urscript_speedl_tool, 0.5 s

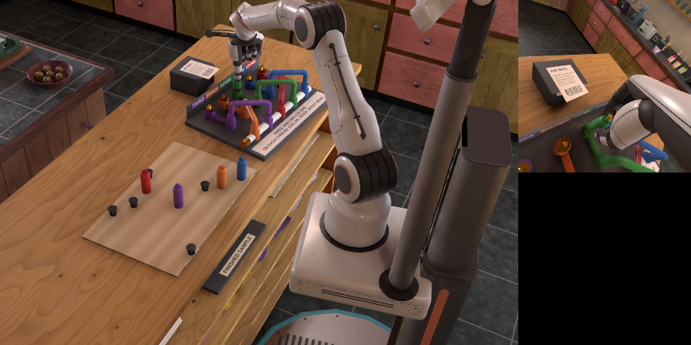R -20 1115 1793, 0 100 1, -3 -1 100, 13, tips 19 42 176, 22 90 178, 9 63 98, -14 59 88, -31 58 79. Base. Camera 1234, 3 65 76, 100 -5 0

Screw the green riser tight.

speedl(in_tool([0.000, 0.000, 0.000, 0.00, 0.00, 0.00]), a=5)
rq_move(253)
set_thumb([-0.038, 0.021, 0.001])
set_index([0.039, -0.020, 0.000])
set_middle([0.000, 0.000, 0.000])
set_ring([0.000, 0.000, 0.000])
set_little([0.000, 0.000, 0.000])
set_base([0.000, 0.000, 0.000])
